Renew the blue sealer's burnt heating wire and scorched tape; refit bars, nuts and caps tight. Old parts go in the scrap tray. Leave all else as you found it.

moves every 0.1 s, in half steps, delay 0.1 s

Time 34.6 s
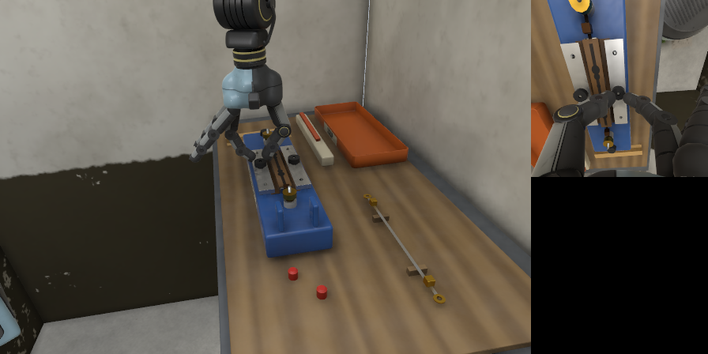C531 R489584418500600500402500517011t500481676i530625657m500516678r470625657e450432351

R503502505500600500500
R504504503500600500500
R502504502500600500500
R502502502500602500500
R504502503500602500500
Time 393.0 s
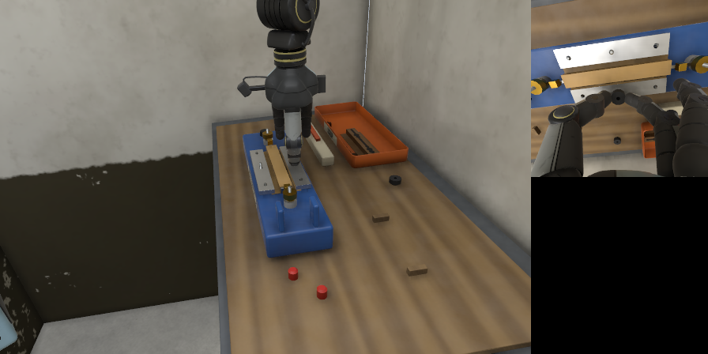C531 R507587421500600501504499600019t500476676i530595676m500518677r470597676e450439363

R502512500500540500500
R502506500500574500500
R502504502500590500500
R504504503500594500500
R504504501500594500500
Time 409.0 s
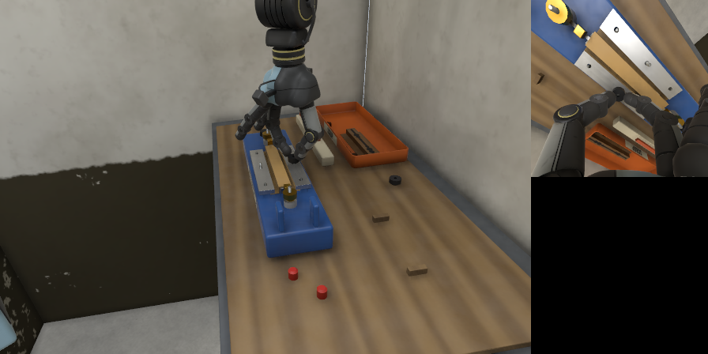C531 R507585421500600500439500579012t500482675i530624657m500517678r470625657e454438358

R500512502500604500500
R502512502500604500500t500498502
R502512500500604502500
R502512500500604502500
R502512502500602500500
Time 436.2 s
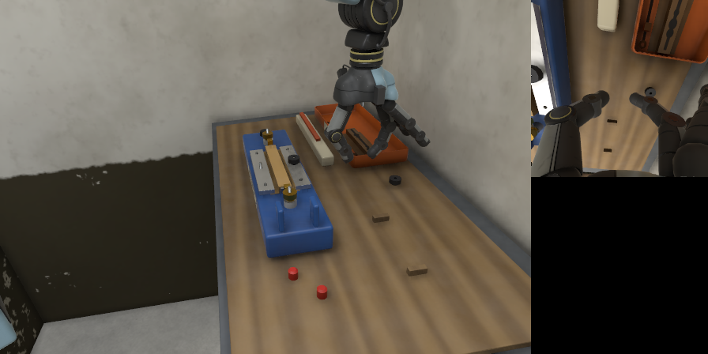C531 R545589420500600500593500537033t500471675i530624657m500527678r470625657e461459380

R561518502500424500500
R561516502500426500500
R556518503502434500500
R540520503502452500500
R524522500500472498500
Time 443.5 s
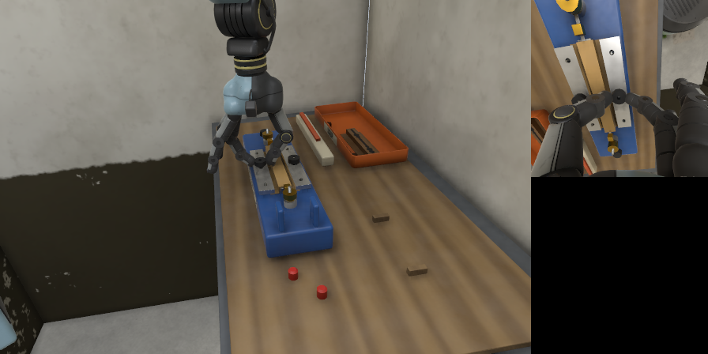C531 R489587418500600500403500523019t500477675i530595677m500519678r470594676e448433355

R502506502500596502500
R502508502500596502500
R500508502500596502500
R502506502500590502500
R502504502500558500500
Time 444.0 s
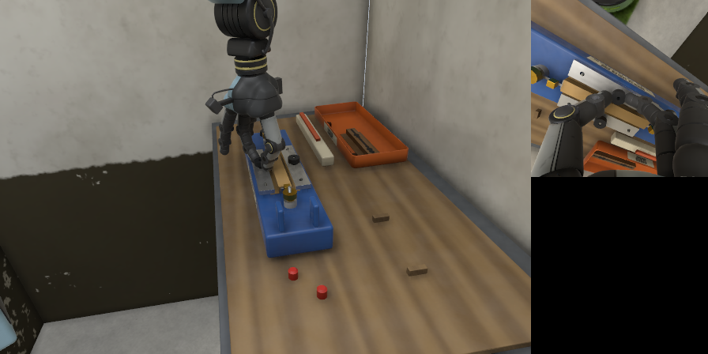C531 R489588418500600501455499589019t500476676i530595677m500518677r470594676e441433362

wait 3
Rt500505499m500493498
Rt500501500m500499500
Rt500499500m500501500
R500506502
Rt500499500m500501500
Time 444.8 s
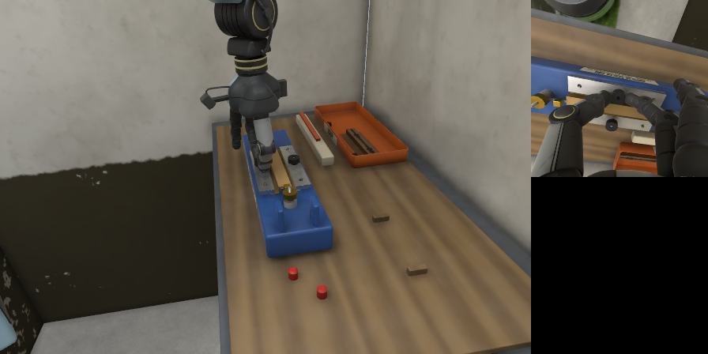C531 R489588418500600500471500596022t500474676i530595677m500520678r470594676e440433363

Rt500499500i500502499m500502500r500502499
Rt500497500i500504498m500504500r500504498
Rm500503500
Ri500505497r500506498
Rt500501499i500515491m500501500r500516492
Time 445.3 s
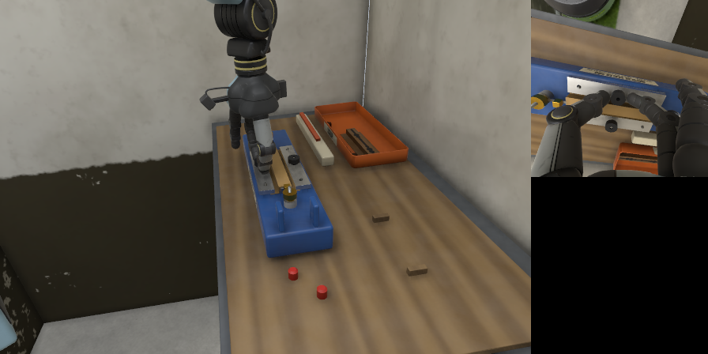C531 R489588418500600500471500596028t500471676i530599674m500523678r470599674e440433363

R502494502i500516490m500501500r500519489
R502478502t500501500i500518488m500501500r500516489
R502474502i500513490m500501500r500512491
Ri500509493r500508493
R502502502i500505496r500505496
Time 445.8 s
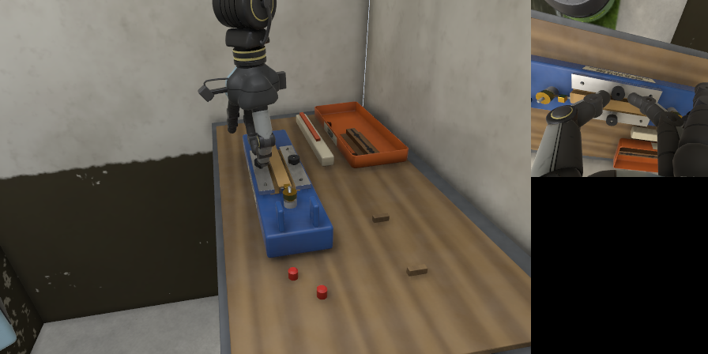C531 R489584418500600501471499596029t500472676i530622659m500524678r470623659e438431361

Rr500502498
Rr500504496
Rt500504500m500497500r500502498
Rt500505500m500496500r500502498
Rt500505500m500496500
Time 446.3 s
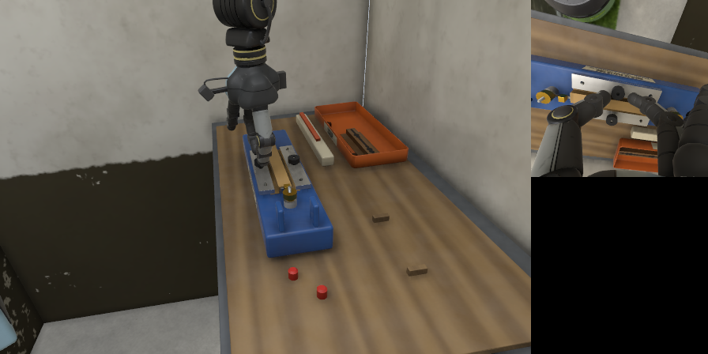C531 R489584418500600501471500596024t500475676i530624657m500522678r470622660e438431361

Rt500505500m500496500
Rt500505500m500496500
Rt500503499m500497499
Rt500507498i500497502m500490497r500499500
Rt500501500i500500499m500499500r500503497
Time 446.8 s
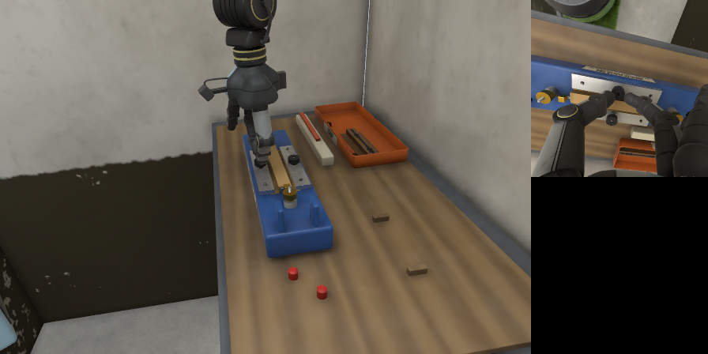C531 R489584418500600501471500596011t500481675i530623658m500516677r470621661e438431361

Rt500504499i500499500m500495499r500503497
Rt500498501i500503498m500503502r500503497
Rr500503497
Rr500503497
R502510500r500507494
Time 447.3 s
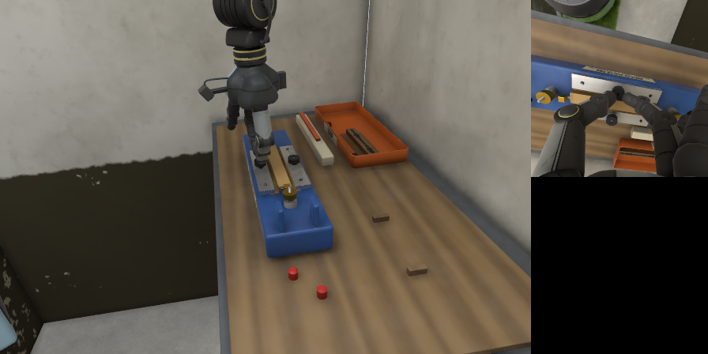C531 R489584418500600501471500596011t500482676i530625657m500516678r470617663e438431361

R502518500
R502518502500524500500r500508493
R502512502500564500500r500503497
R502512502500594502500
R504510503500604502500m500501500
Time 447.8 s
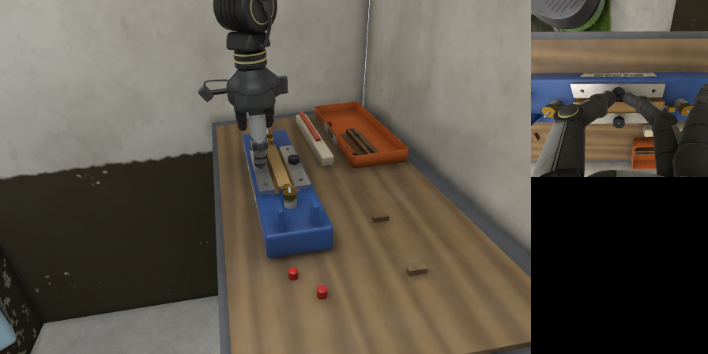C531 R489585418500600500510500600011t500482675i530624658m500516678r470624657e436432365

R504510503500606500500e457498527
R502510502500606500500e455498529
R502510502500606500500
R502510500500606500500
R502510502500604500500
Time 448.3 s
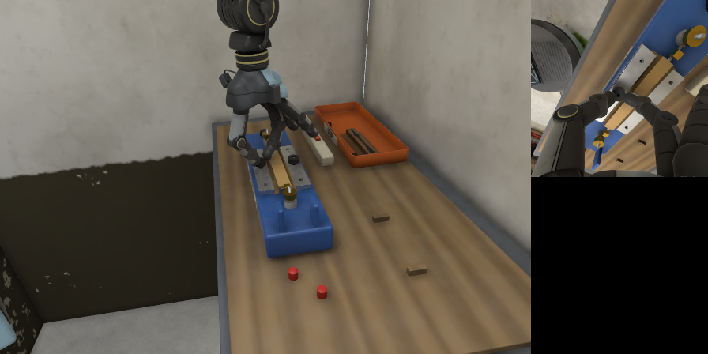C531 R490585417500600500587500549012t500481675i530624658m500517678r470624657e427433374

R502510502500604498500t500499501
R504510503500606498500
R502510500500606498500
R502510500500602500500
R502510500500600500500m500499500
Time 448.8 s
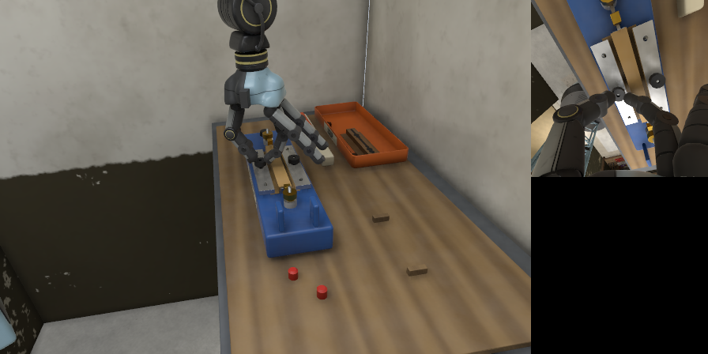C531 R490585417500600500590500457013t500481676i530624658m500517678r470624657e419436382

R504510501500600498500e452512531
R502510500498602498500
R502510502498602500500t500500501
R502510500500602500500
R502510500500600498500
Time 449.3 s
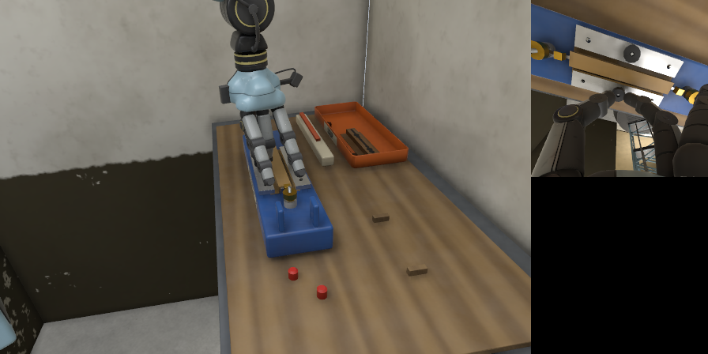C531 R489585417499600501520501402012t500481676i530624658m500517678r470624657e409441391

R500510500498600500500
R502510502498600500500
R502510502498598500500
R500510500498594500500
R502502500498562500500e465514518
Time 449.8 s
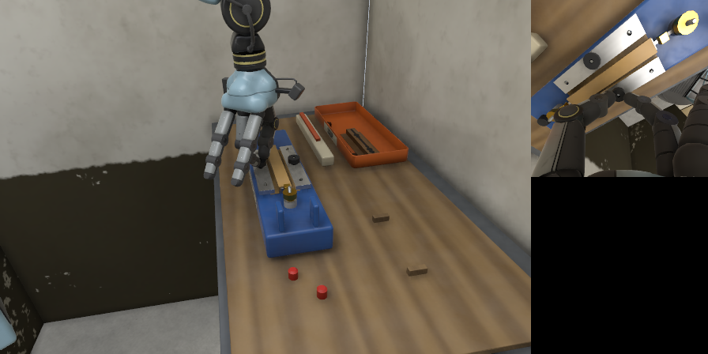C531 R489585417500600500437500423012t500481676i530624658m500517678r470624657e400449401

R502494500500524500500
R502494500
hold
Rt500500499
hold
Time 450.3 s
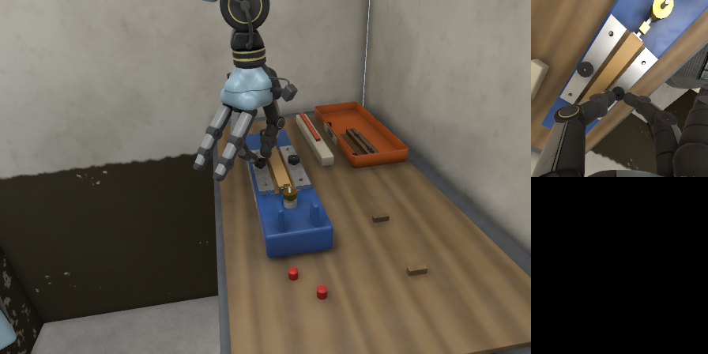C531 R489584417500600500429500430012t500481677i530624658m500516678r470624657e398449401

R502502500498496500500
R502502502498464500500
R502504502500426500500
R504504501500408502500
R504502501500404500500e526462456
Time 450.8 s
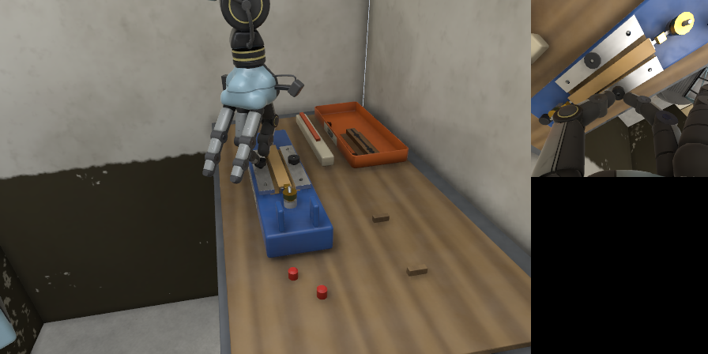C531 R489584417500600500466500406012t500481676i530624658m500516678r470624657e403445397

R504504503500402500500
R502504502500402500500
R504502501500402500500
R504502503498400500500
R504502503498400500500
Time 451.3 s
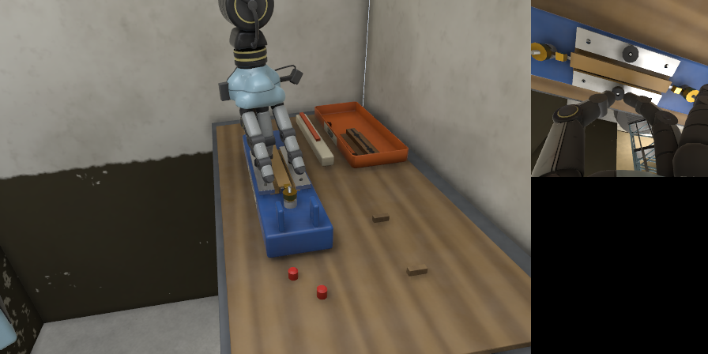C531 R490584417501600500554500416012t500481676i530624658m500516678r470624657e412438387

R503504505500400502500
R504504503500398502500
R502502502500398500500
R501502504500398500500e521478459
R501504504500398500500
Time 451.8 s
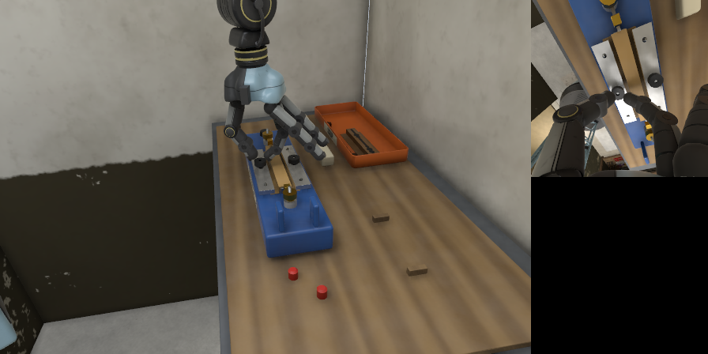C531 R490584417501600500600499494012t500481676i530624658m500516678r470624657e421434378

R501504504500398500500
R500502502500400502500
R500504502500402502500
R501512504500432500500
R501518504
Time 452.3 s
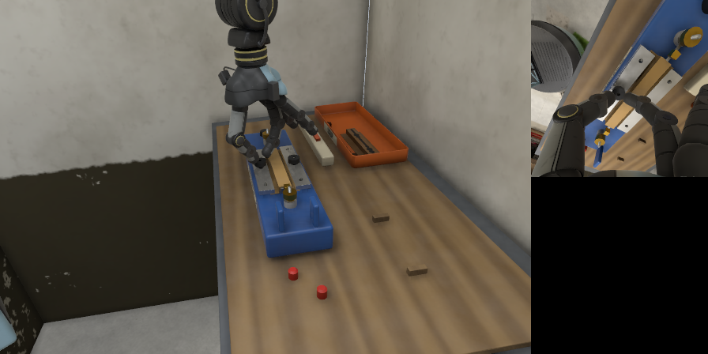C531 R490585418500600500570500572012t500481676i530624658m500516678r470624657e429432371

R500516502500530500500
R502512500500576500500
R502510500500600500500t500500501
R502510500500606500500e457504527
R502510500500606500500e455506529
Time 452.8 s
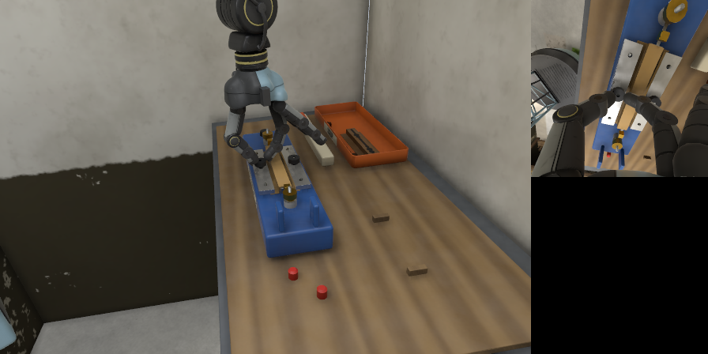C531 R490585417500600500598500519012t500482675i530624658m500517678r470624657e424434377

R502510502500604500500e455506527
R502510500500604500500e457506527
R502510500500606498500
R502510500500606498500
R502510500500606498500t500499501
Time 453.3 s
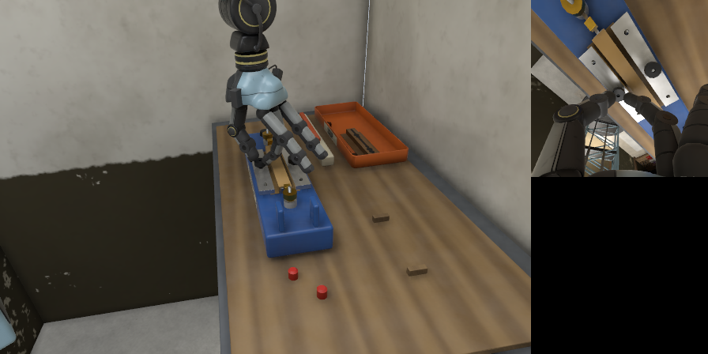C531 R489585417500600500573500431012t500482676i530624658m500517678r470624657e415438386

R502510500500604500500
R502510500500602500500
R502510500498600500500
R502510500498600500500e449526536
R500510502498600500500
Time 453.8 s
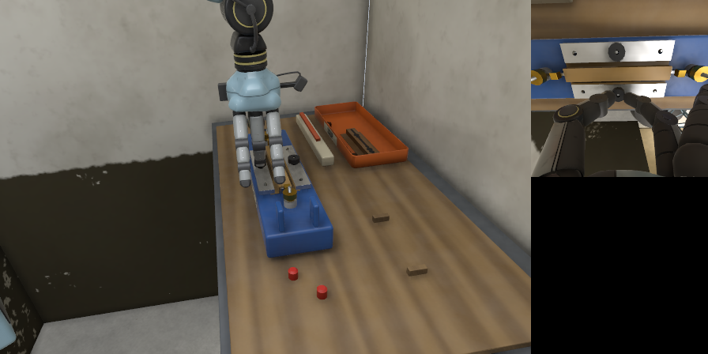C531 R489586417500600501489500401012t500481676i530624658m500517678r470624657e405444395

R500510502498600500500
R502510502498600500500
R502504500500572500500
R502496500500534500500
R502494500
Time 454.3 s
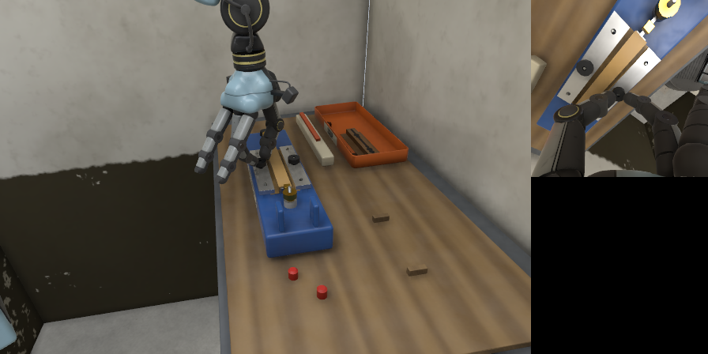C531 R489585417500600500429500430012t500481676i530624658m500517678r470624657e398450402

hold
R502500502
Rt500501499
hold
hold
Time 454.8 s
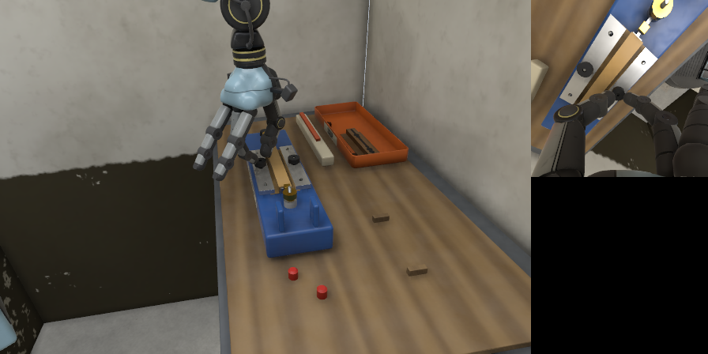C531 R489584417500600500428500430012t500481676i530624658m500516678r470624657e398450402

R502504502498460500500
R502504502498420500500
R504504501500404500500
R504504501500404500500e526460456
R502502502500404500500
